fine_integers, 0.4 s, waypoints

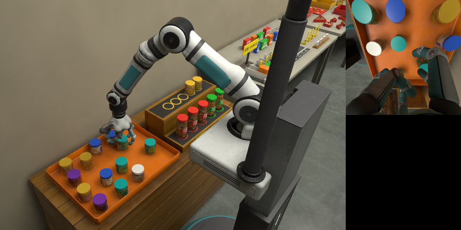R 577 182 183, 0 0 -100, 59 -81 0, 63, tips 0 28 100, 43 -14 147, 27 36 147, -27 36 146, -42 -14 147. Base. Camera -261 839 1141, 50 -62 -61, -76 -65 4
57719,18204,18343,29869,9725,-76,6310,0,2808,9971,4266,-1360,14654,2702,3642,14660,-2672,3648,14637,-4242,-1411,14661,0,0,0

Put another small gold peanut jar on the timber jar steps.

56828,29610,15930,31240,3309,-37,6263,0,2804,10045,4277,-1356,14648,2708,3676,14679,-2699,3695,14692,-4326,-1438,14743,-5,19,2
